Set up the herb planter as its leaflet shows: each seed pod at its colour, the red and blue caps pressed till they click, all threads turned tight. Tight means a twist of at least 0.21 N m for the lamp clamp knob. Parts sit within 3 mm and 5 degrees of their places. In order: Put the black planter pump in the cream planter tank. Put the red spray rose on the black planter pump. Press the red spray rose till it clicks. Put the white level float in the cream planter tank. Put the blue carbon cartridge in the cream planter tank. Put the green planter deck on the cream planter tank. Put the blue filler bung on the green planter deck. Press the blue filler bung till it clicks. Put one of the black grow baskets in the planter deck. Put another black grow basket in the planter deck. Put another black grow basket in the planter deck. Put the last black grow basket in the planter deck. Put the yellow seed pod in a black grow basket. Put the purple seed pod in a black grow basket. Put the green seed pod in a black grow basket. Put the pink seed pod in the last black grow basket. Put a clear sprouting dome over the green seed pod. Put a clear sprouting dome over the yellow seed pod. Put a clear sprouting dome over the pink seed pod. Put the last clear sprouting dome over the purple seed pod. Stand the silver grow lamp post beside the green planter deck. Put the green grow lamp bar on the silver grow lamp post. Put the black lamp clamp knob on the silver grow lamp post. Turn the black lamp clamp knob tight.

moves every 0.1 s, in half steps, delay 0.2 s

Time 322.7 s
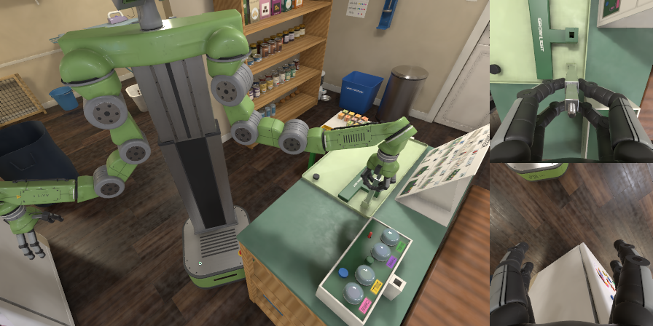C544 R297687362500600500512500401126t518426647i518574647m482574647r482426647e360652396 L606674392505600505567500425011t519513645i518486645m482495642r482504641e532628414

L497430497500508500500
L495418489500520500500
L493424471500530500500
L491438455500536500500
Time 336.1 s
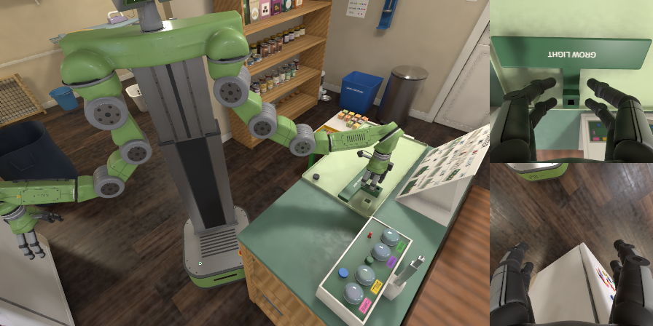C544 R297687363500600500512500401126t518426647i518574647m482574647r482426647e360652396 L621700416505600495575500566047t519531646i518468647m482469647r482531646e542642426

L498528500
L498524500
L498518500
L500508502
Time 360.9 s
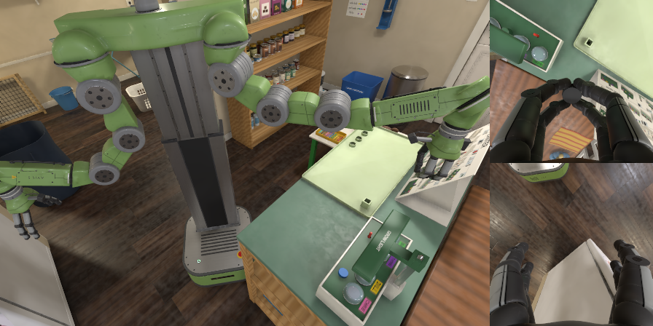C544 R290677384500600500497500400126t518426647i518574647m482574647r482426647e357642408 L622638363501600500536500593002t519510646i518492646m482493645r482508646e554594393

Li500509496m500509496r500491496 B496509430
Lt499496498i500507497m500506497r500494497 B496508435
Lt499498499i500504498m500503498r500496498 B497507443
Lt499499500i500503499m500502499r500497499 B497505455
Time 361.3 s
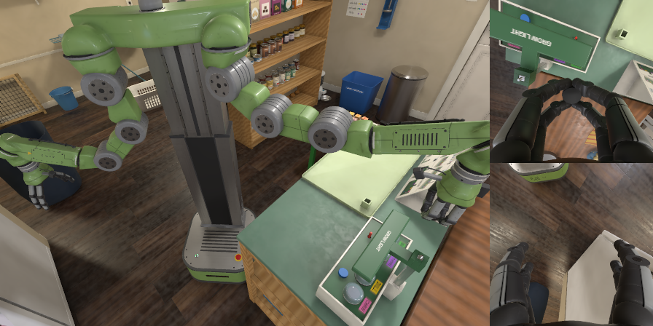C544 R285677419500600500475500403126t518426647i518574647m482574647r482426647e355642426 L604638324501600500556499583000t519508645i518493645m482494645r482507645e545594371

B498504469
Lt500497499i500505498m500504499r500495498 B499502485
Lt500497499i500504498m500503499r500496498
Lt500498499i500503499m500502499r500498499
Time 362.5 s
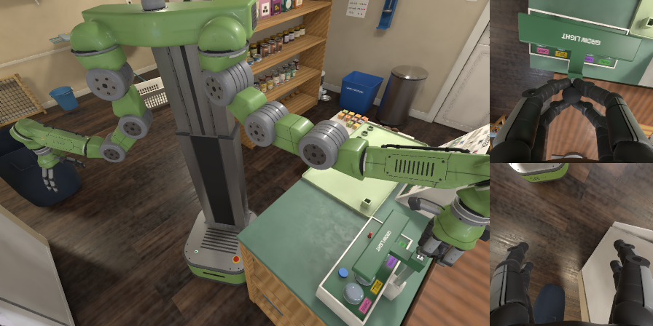C544 R285677432500600500467500406126t518426647i518574647m482574647r482426647e356642435 L595638312501600500562500578002t519510646i518492646m482493646r482509646e539594361

L500506508t500497499i500504499m500503499r500495499
L503516514t500495498i500508497m500507497r500492497
L503516512500498500500i500506498m500506498r500494498
Lt499498499i500504498m500503498r500496498
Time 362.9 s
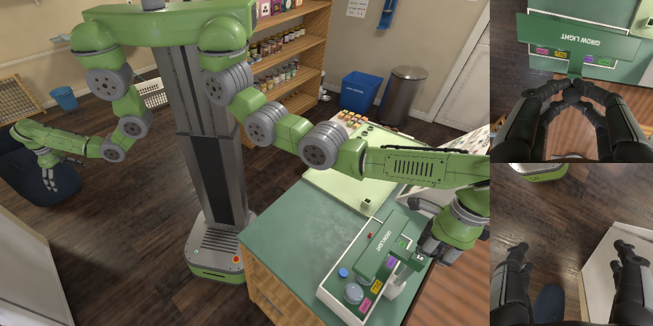C544 R285677432500600500467500405126t518426647i518574647m482574647r482426647e356642435 L596640313501600500562499578000t519509646i518493645m482493646r482507646e539596362

Lt499499500i500502499m500501499r500498499
Lt499500500i500501500r500499499
Lm500501500
Lm500501500
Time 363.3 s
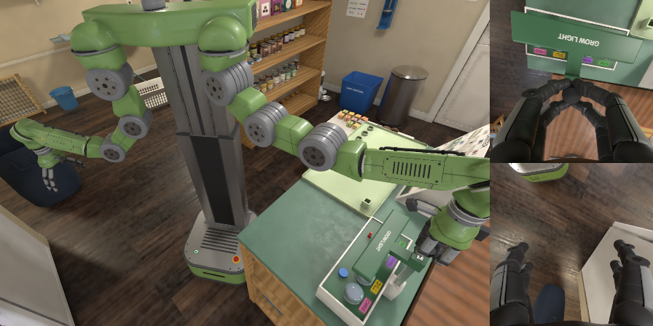C544 R285677432500600500467500406126t518426647i518574647m482574647r482426647e356642435 L596641313501600500562499579001t519509646i518492646m482493645r482508646e539597362

L499498504i500502499
hold
hold
Lt500498499m500502499r500498499
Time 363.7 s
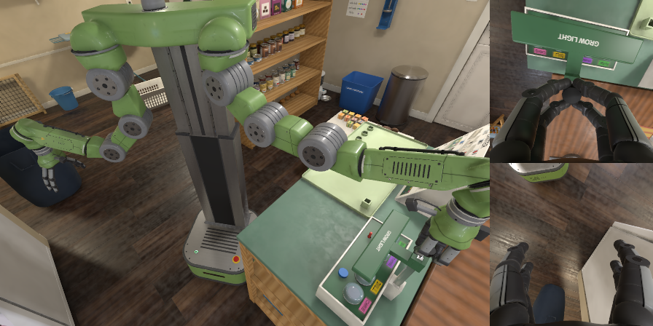C544 R285677432500600500467500406126t518426647i518574647m482574647r482426647e356642435 L596641313501600500562499579001t519509646i518492646m482493646r482508646e539597362

L499502502i500503499r500497499
L498514500m500503499
L498524500t500497499i500505498m500504498r500495498
L499526502
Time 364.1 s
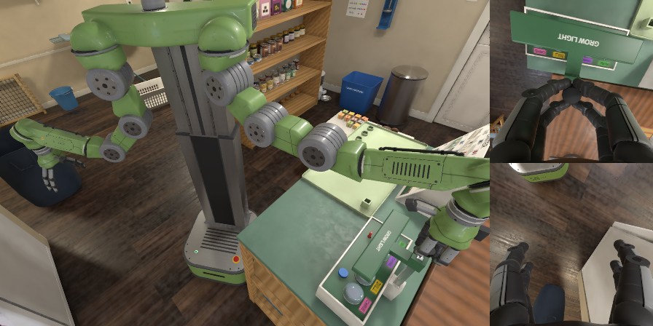C544 R285677432500600500467500406126t518426647i518574647m482574647r482426647e356642435 L596643313501600500562500579001t519509646i518492646m482493646r482508646e539598362

L499520502
Li500504499m500503499r500496499
Lt499498500
Li500503499r500497499
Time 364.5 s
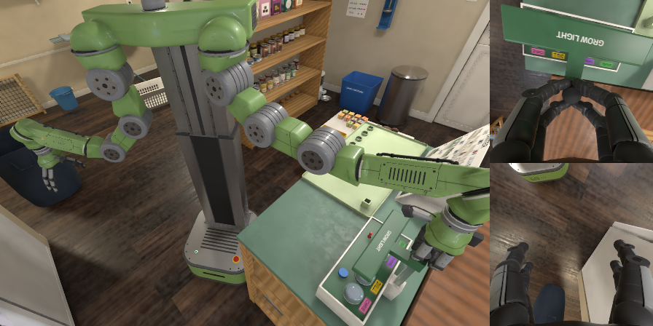C544 R285677432500600500467500406126t518426647i518574647m482574647r482426647e356642435 L596647313501600500562499579000t519508646i518493646m482493645r482508646e539600362

Lt499499500i500502499m500501500r500498499
L499502502498506500500i500501500r500499500
L499502502500520500500t499500500m500499500
L501502504500540500500i500501500r500500501
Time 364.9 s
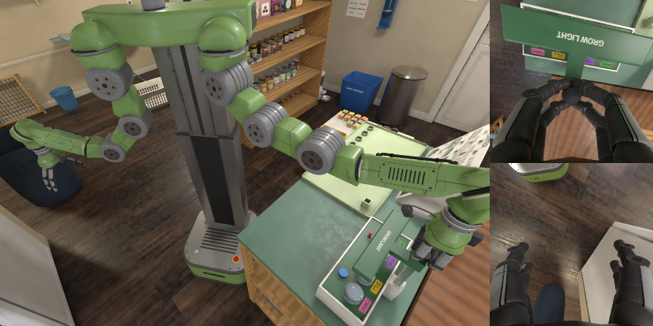C544 R285677432500600500467500406126t518426647i518574647m482574647r482426647e356642435 L596647313501600499564500576001t519508646i518492646m482493646r482508646e539601363

L500502502500570500500t500501500i500500499
L500502502500592500500
L499502502502602500500
L499502502502604500500i500500501m500499501
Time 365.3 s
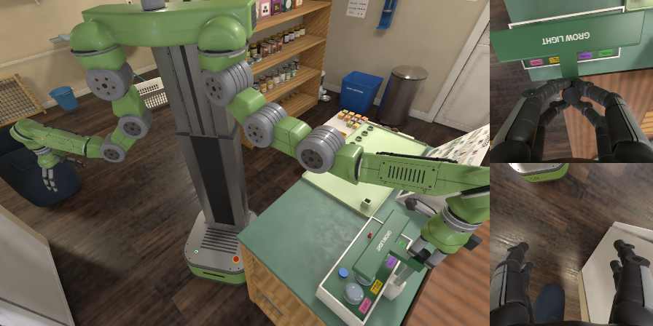C544 R284677432500600500467500406126t518426647i518574647m482574647r482426647e356642435 L596647313501600499591500541001t519509646i518491646m482493645r482508647e539599363

L499502502500604500500r500500499
L500500502500604500500i500501500
L499502504500604500500
L500500502500602500500
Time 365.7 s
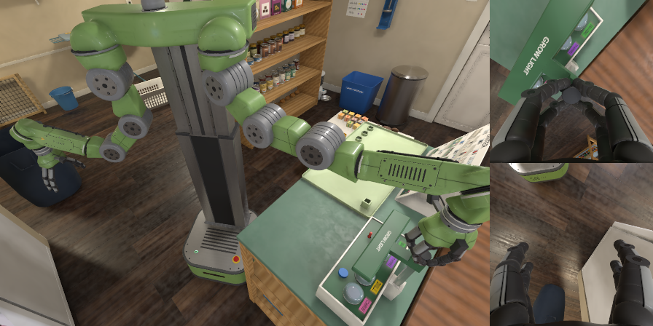C544 R284677432500600500467500405126t518426647i518574647m482574647r482426647e356642435 L596647313500600500594499465002t519509646i518491646m482492646r482509646e538596363

L500500502500602500500
L499500502500604498500t499500500i500502500m500501500r500498500
L499500502500602498500e496494501
L499500502500602500500e500502498
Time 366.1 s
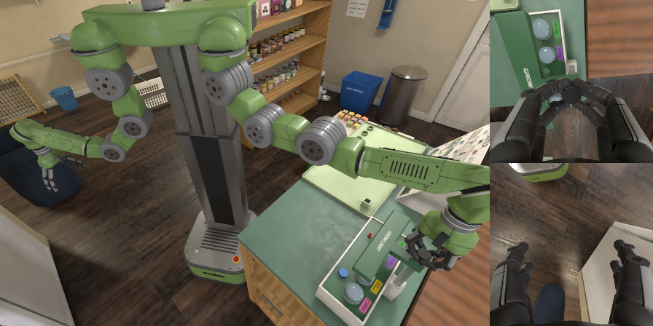C544 R285677432500600500467500406126t518426647i518574647m482574647r482426647e356642435 L596647313501600499534499406002t519509646i518491646m482493646r482509646e538593364

L500500502502602500500
L500500502500602500500i500501499m500499500r500499499e500500500
L500500502500602500500
L500500502500602500500e500502500
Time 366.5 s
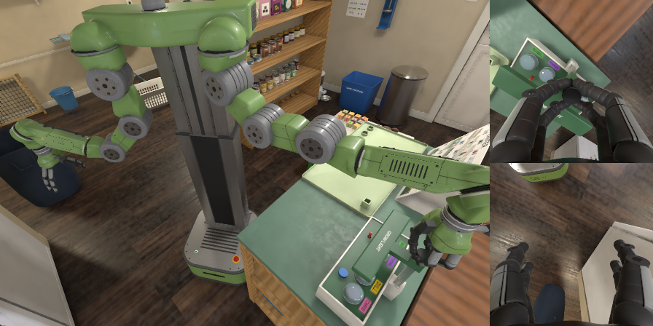C544 R284677432500600500467500406126t518426647i518574647m482574647r482426647e356643435 L596647313500600500459500409002t519509646i518491646m482492646r482508646e538592364

L499500502500602500500i500501500
L499498502500588500500t500499499i500503499m500502499r500497499
L499498502500550500500t500498500i500504499m500503499r500496499
Lt500498499i500505498m500504498
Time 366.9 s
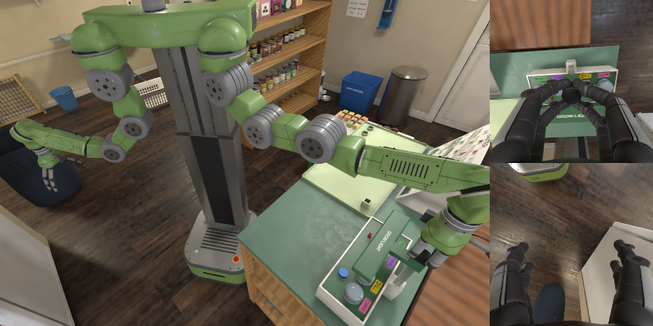C544 R285677432500600500467500405126t518426647i518574647m482574647r482426647e356643435 L596647313500600500413500451001t519509646i518491646m482492646r482508646e538591364

Lt500497499i500506498m500505498r500495498
L499500502500500500500t500499499i500504498m500503499r500496498
Li500503499m500502500r500497499
Lt499503501i500498500m500497501r500502500
Lt499509501i500492501m500491501r500509501
Lt499512501i500488501m500487501r500512501
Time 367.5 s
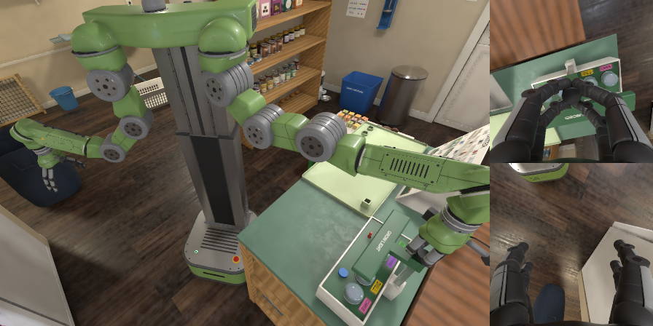C544 R285677432500600500467500406126t518426647i518574647m482574647r482426647e356643435 L596647313500600500410500457001t519508645i518492646m482493646r482508646e538590364

Lt500510501i500488501m500487501r500511501
Li500491500m500490500r500506500
Lt500501500i500497500m500496500
Lm500501500
